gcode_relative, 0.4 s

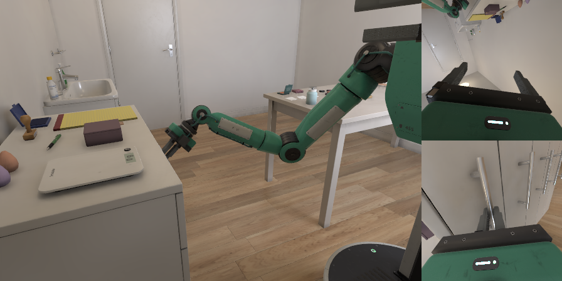R 735 -535 46, 76 3 -65, -65 0 -76, 12. L 511 35 471, 53 -85 -7, 80 47 36, 110. Camera 898 341 461, -35 -86 -38, -92 39 -3

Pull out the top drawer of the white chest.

T1 G91 G1 X-18.5 Y1.1 Z-1.0 A0.0 B0.0 C0.0 S0.1
T2 G91 G1 X1.2 Y0.0 Z-0.3
